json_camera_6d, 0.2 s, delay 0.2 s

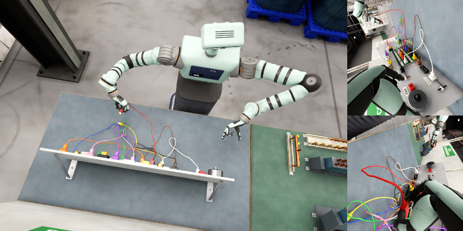R -315 -25 1164, -25 73 63, 92 39 -9, 6, tips 15 26 91, 15 52 92, 5 38 53. L 327 131 1094, -8 98 16, 100 8 4, 60, tips 13 11 103, 13 -87 104, 5 -37 62. Base. Camera 1290, 6 -35 -93
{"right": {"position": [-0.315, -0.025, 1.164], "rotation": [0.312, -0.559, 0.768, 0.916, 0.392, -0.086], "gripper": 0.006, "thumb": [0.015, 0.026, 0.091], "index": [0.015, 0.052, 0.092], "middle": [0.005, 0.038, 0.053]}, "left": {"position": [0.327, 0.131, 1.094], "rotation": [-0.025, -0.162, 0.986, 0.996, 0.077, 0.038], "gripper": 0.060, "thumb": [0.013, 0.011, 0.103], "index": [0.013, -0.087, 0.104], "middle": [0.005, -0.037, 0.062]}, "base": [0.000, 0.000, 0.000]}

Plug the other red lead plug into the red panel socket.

{"right": {"position": [-0.294, -0.015, 1.153], "rotation": [0.289, -0.570, 0.770, 0.927, 0.367, -0.077], "gripper": 0.000, "thumb": [0.018, 0.047, 0.078], "index": [0.020, 0.031, 0.077], "middle": [0.005, 0.038, 0.053]}, "left": {"position": [0.328, 0.131, 1.094], "rotation": [-0.026, -0.162, 0.986, 0.996, 0.078, 0.039], "gripper": 0.060, "thumb": [0.013, 0.011, 0.103], "index": [0.013, -0.089, 0.104], "middle": [0.005, -0.037, 0.063]}, "base": [0.000, 0.000, 0.000]}
